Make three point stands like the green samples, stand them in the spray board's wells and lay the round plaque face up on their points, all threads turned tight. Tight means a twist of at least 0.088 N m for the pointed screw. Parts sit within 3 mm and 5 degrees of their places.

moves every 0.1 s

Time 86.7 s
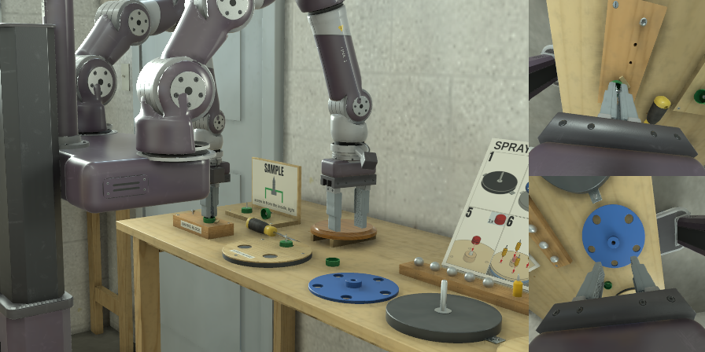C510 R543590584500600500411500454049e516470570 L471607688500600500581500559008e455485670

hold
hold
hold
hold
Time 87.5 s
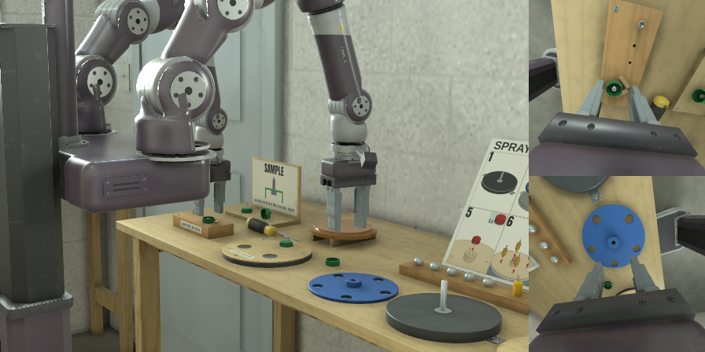C510 R543590584500600500411500454049e516470570 L471605688496600505581500559046e456483667

L497494501518500514500
L497494503522500517500
L497494504524500517500
L497493503524500517500
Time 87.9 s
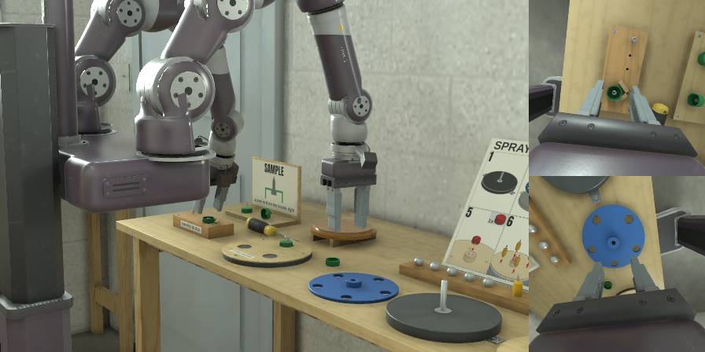C510 R543590584500600500411500454049e516470570 L470603689475591534581500559046e462487654

L498493502519500514500
L498495501514501510500
L498497501508501506500
L498499500503500502500
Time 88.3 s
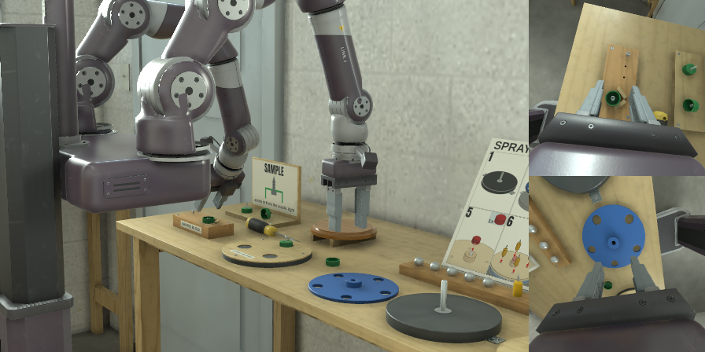C510 R543590584500600500411500454049e516470570 L470601690462577552581500559046e468493648

hold
hold
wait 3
L498500500
hold
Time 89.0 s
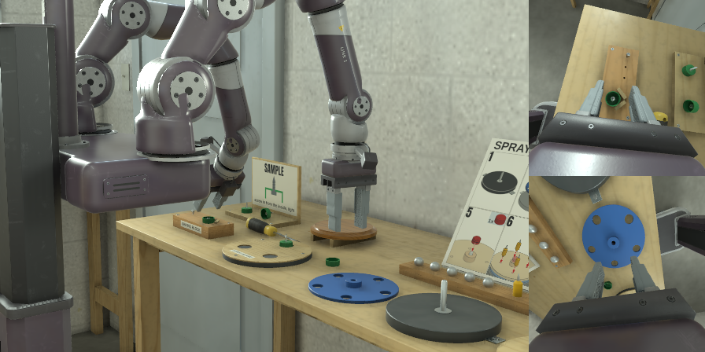C510 R543590584500600500411500454049e516470570 L470601690462576552581500559046e468494648

hold
hold
L499505497
L500510495
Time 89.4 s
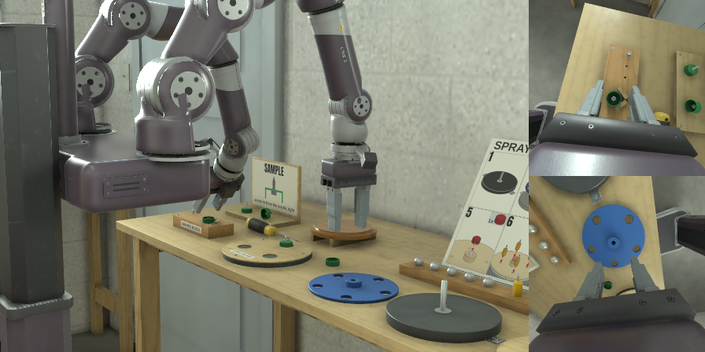C510 R543590584500600500411500454049e516470570 L469603689462576552581500559046e468494648

L500512496
L500511498
L499506499
hold
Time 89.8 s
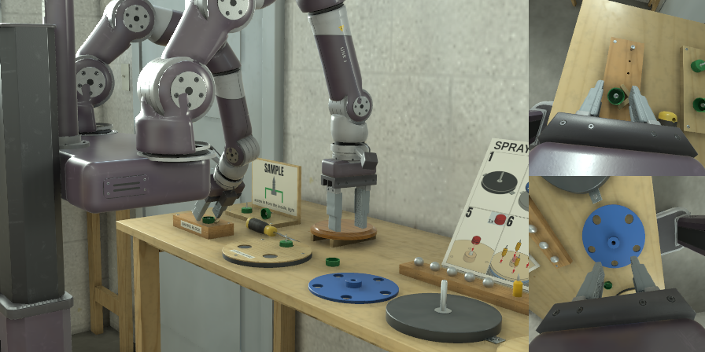C510 R543590584500600500411500454049e516470570 L470606689462576552581500559046e470498648

L499499500
hold
L499499500500500500478
hold
hold
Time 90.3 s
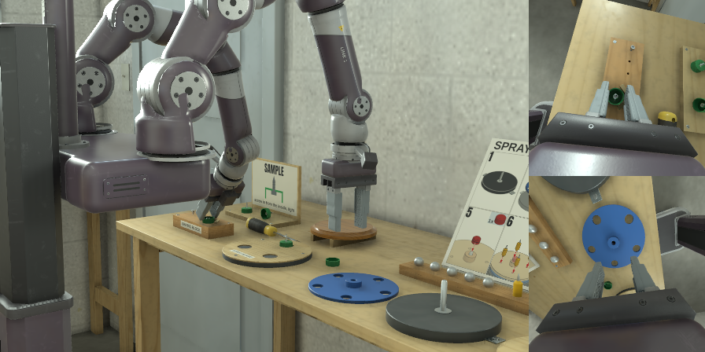C510 R543590584500600500411500454049e516470570 L470606689462576552581500559029e470498648

hold
R500500500501500499500
R505501502502500496500 L499496500500500500493
R511502506504500493500 L499492499500500500504
R520504511507500487500 L498486496498499500500
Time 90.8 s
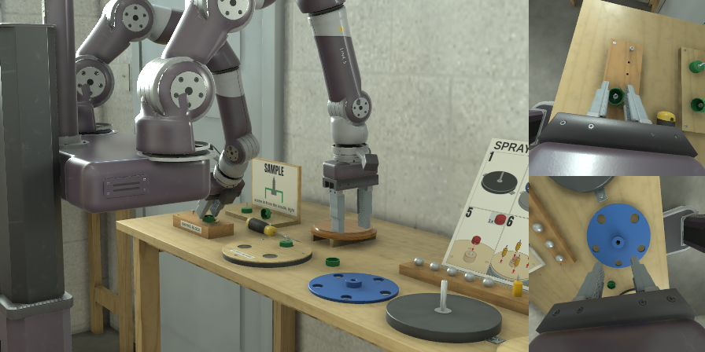C510 R546591585505600503411506454049e517470570 L470605689462576552581500559029e469497648

R529505516510500481500 L495483492495498501500
R537503520513500476500 L491485482489495503500
R541500522515500472500 L488488472483493504500
R541494522516500470500 L488490462477491503500
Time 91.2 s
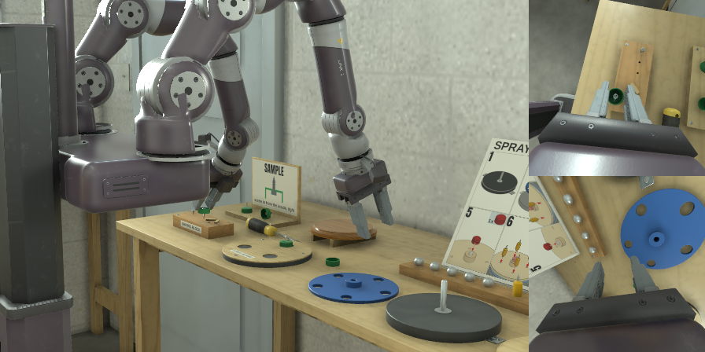C510 R561593593536591519419541458049e519475571 L466599682457582538577511563029e467489647

R539487521516500469500 L491491455473490501500
R533481519516499470500 L499491452471491497500
R527478518516498472500 L508490451471492492500
R517478522516495476500 L519487453472493487500
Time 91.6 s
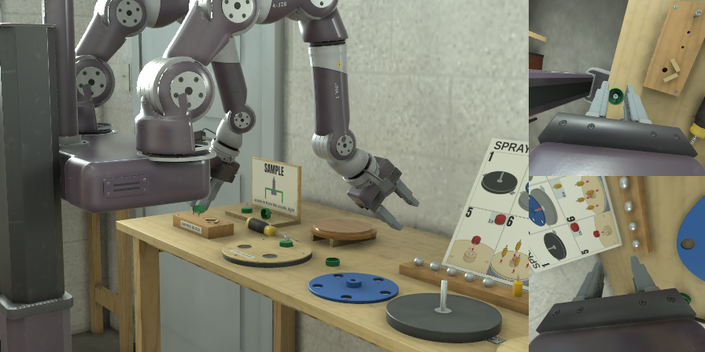C510 R575587602569562538445578471049e522483572 L466595662458591499571534562029e465481649

R505482528515489481500 L528484456473494483500
R491487537515482487500 L536480460474494479500
R480492543513476492500 L542477467477495476500
R470494546512471495500 L547472475481495472500
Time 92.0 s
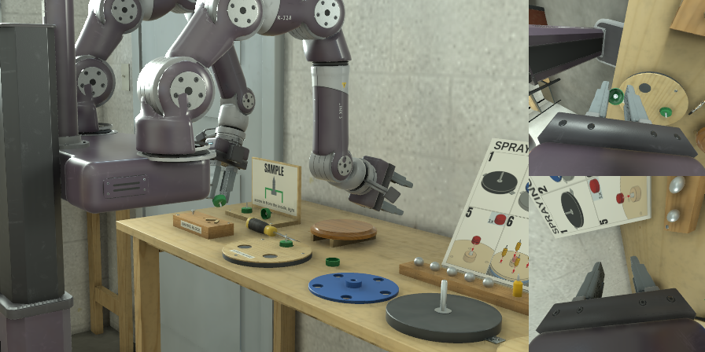C510 R574582616567538564468592479049e525491574 L480587645485592464576534555029e460474649

R463495544511468498500 L550469482485494470500
R457495539511467499500 L549467489489494470500
R453493533512467498500 L547467495492494471500
R451491525513467498500 L536474499495495477500
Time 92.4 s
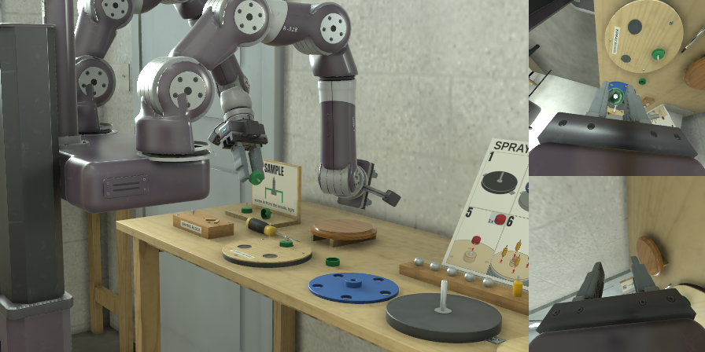C510 R557579634532523592480596482049e528498574 L500574640525583449582510557029e453470648

R449489518513467498500 L524482501498497484500
R448488510513468498500 L512490500499498491500
R447487502514468498500 L504496500
R449486493514468498500
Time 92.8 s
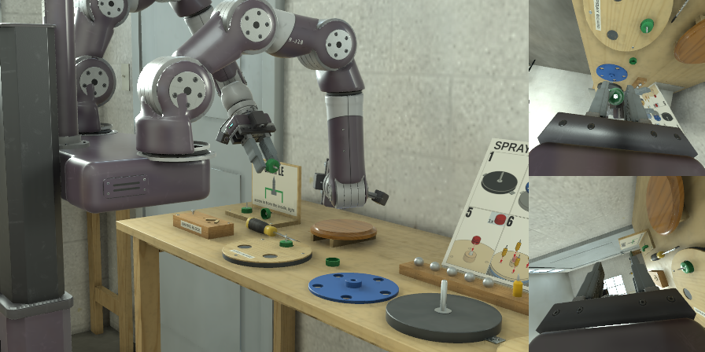C510 R536575639488505599488599494049e530504574 L507569640538577449580499559029e451469648

R451487487515469498500
R457489484514472498500 L499499499
R464490483512476499500
R473492486509482499500
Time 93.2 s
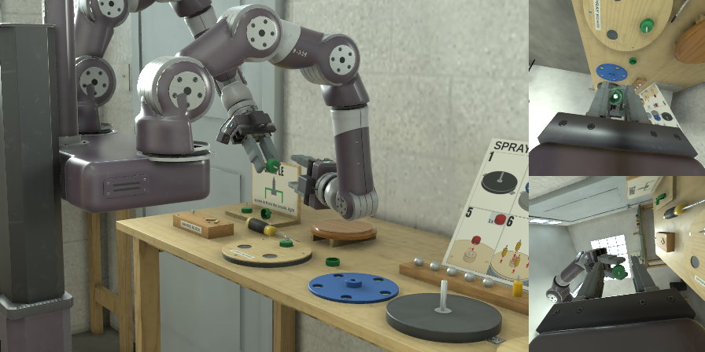C510 R519570633451487586490599509049e532511575 L507569640538577449580500559029e451469648

R482495490506488499500
R491497494
R496498498502498500500
R498499499501499500500
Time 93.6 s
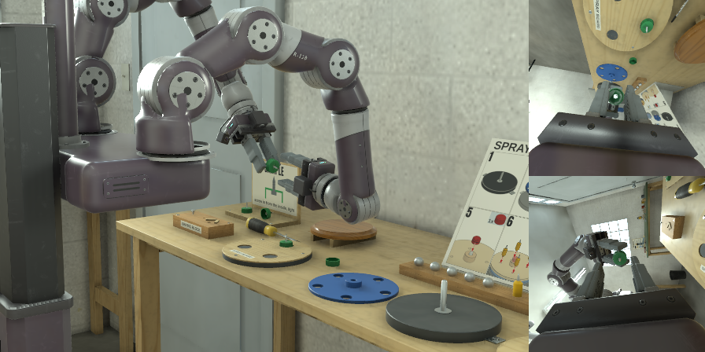C510 R514569630442483580490598514049e532512575 L507569640538577448581500559029e452469648

hold
R499499500
R495500504
R491500508
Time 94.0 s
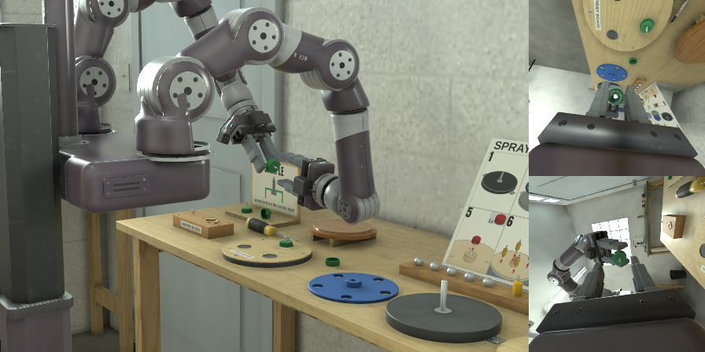C510 R513569631442482579490598514049e531512576 L507569640538577448581500559029e452469648

R487500512
R487499514
R488499512
R492498508
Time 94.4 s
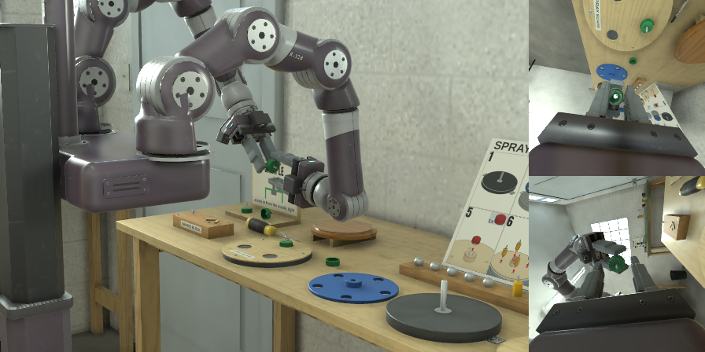C510 R509569637442483579490598514049e528512581 L507569640538577448581500559029e452469648

hold
hold
hold
R499499500500500500473
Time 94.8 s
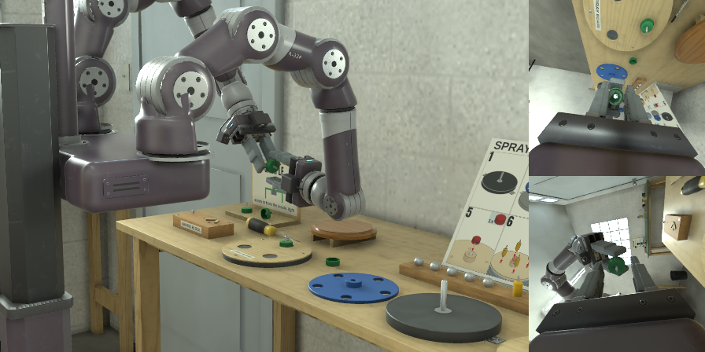C510 R508569637442483580490598514049e528512582 L507569640538577448581500559029e452469648

R499499500
hold
hold
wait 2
R499499499500500500490 L499499500500500500521
